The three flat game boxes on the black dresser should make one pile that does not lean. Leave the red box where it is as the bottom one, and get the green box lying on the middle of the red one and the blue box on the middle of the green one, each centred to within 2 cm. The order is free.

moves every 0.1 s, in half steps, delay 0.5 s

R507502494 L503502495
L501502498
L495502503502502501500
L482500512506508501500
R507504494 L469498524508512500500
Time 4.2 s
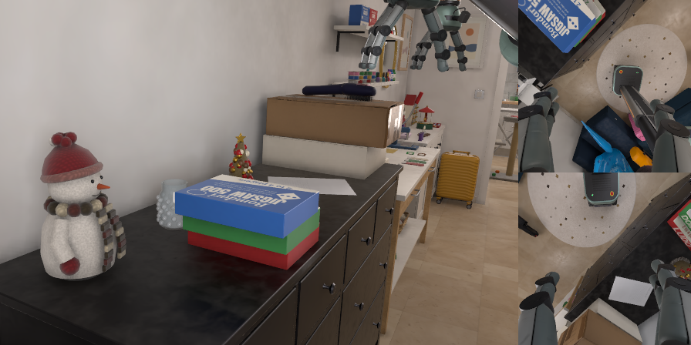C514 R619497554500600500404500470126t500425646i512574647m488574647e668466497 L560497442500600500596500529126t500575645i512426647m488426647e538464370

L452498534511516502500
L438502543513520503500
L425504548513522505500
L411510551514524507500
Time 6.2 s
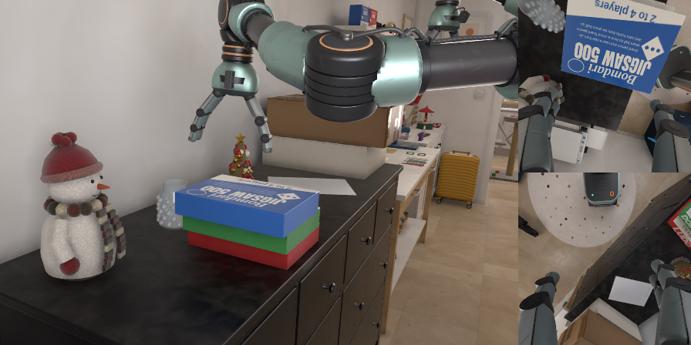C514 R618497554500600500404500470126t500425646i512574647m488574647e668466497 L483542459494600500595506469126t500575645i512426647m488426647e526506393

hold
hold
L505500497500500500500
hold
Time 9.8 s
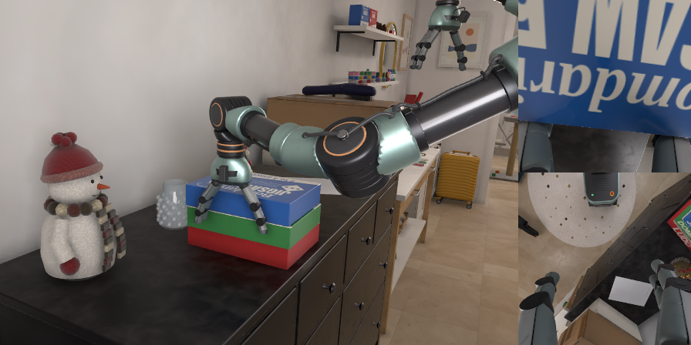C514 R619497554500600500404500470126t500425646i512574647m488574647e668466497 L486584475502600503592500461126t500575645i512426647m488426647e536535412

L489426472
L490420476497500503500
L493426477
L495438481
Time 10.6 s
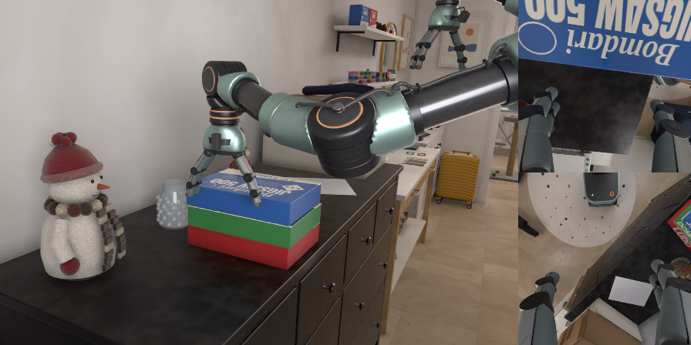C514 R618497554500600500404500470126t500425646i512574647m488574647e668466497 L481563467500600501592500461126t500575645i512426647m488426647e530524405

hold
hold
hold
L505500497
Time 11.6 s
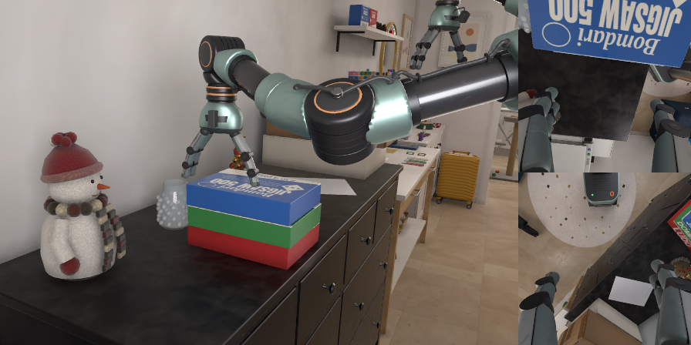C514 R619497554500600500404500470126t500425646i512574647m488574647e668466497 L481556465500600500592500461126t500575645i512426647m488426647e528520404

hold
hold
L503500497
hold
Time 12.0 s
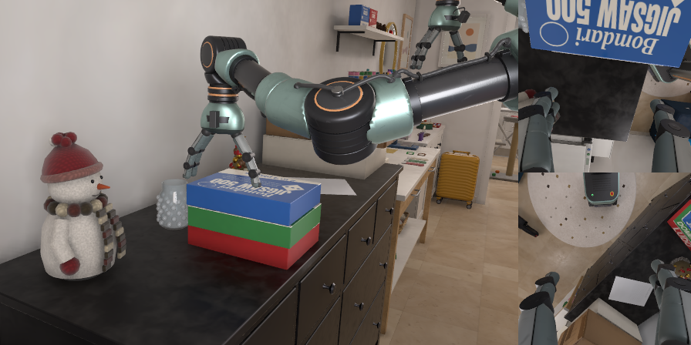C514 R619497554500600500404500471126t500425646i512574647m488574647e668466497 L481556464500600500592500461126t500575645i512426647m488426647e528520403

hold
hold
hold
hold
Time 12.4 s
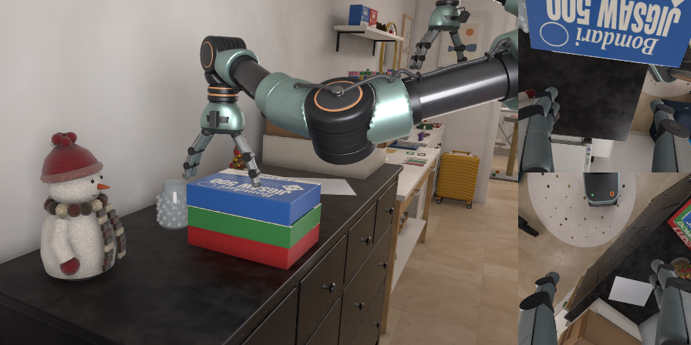C514 R619497554500600500404500471126t500425646i512574647m488574647e668466497 L481556465500600500592500461126t500575645i512426647m488426647e528520404

hold
hold
hold
hold
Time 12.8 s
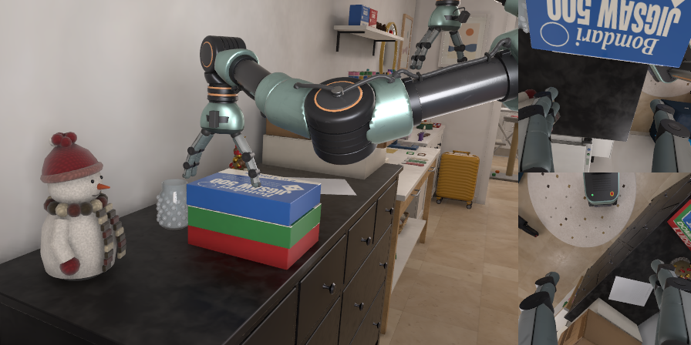C514 R619497554500600500404500471126t500425646i512574647m488574647e668466497 L481556465500600500592500461126t500575645i512426647m488426647e528520404

done
